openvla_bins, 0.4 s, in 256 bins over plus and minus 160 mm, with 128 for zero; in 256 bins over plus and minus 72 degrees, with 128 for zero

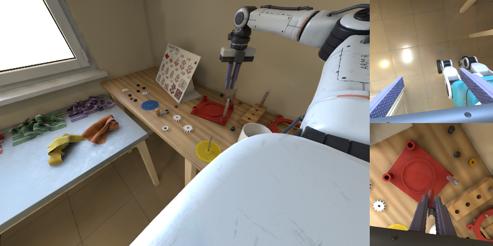R 220 -183 614, 2 74 68, 100 -1 -1, 15. L -323 214 0, 0 73 68, 70 -49 52, 128. Base. Head -46 43. Camera 465, 0 -73 -68

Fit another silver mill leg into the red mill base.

45 136 143 128 128 129 0 128 128 128 128 128 128 255 128 128 128 128 128
